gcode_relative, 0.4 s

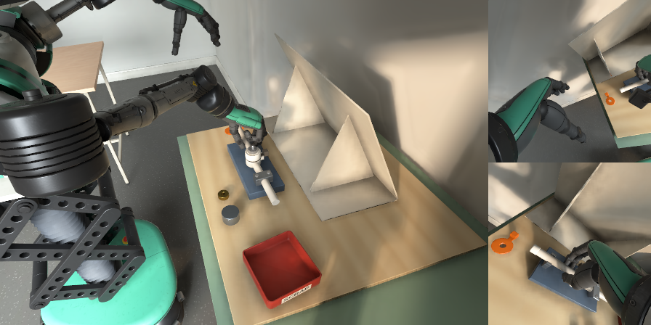R 525 -259 70, 0 -1 -100, 99 -16 0, 13, tips 15 34 124, 24 62 126, 7 62 126, -10 40 66, -22 39 60. L 496 -41 261, 0 0 -100, -100 0 0, 96, tips 15 12 123, 21 -106 124, 4 -106 125, -13 -107 122, -28 -104 102. Camera 268 -786 533, 31 67 -67, 89 -46 -5

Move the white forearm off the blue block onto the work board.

T1 G91 G1 X0.6 Y-0.3 Z3.2 A0.0 B0.0 C0.0 S0.0
T1 M100 (thumb) 2.0 17.5 -7.0
T1 M100 (index) -1.5 -8.1 -3.2
T1 M100 (middle) -0.9 -7.2 -3.4
T1 M100 (ring) 0.0 0.1 -4.8
T1 M100 (little) 0.5 0.8 -4.7
